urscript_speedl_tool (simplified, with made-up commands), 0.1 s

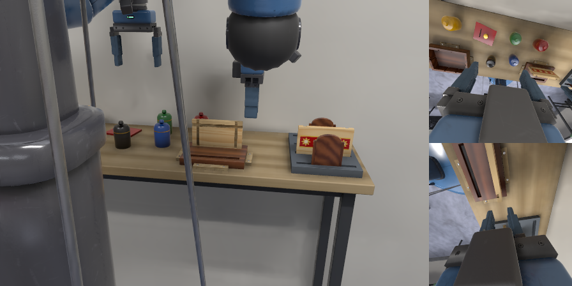R 87 236 812, 0 100 0, 16 0 99, 31. L -196 140 929, 0 100 0, 99 0 -16, 94. Base. Camera 1172, 0 37 93, 100 0 0

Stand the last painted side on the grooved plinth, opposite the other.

right: speedl(in_tool([-0.264, -0.003, -0.001, 0.00, 0.00, 0.00]), a=5)
right: rq_move(172)
left: speedl(in_tool([0.000, 0.000, 0.000, 0.00, 0.00, 0.00]), a=5)
left: rq_move(0)
set_base([0.000, 0.000, 0.00])
